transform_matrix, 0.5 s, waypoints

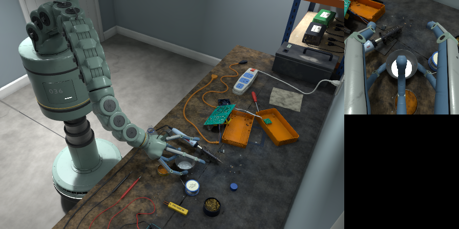R 537 485 40, 8 76 -64, 53 -58 -62, 109, tips 0 -100 191, 95 -31 192, 25 35 194, 23 -31 116, -40 -13 194. Camera 1261 266 969, -73 16 -67, 21 98 1
matrix: 0.845 0.528 0.084 0.537 0.286 -0.580 0.763 0.485 0.452 -0.621 -0.641 0.040; gripper: 0.109; thumb: 0.000 -0.100 0.191; index: 0.095 -0.031 0.192; middle: 0.025 0.035 0.194; ring: 0.023 -0.031 0.116; little: -0.040 -0.013 0.194

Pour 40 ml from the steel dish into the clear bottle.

gripper: 0.121; thumb: 0.000 -0.100 0.192; middle: 0.036 0.050 0.195; ring: 0.022 -0.031 0.116; little: -0.059 -0.019 0.195
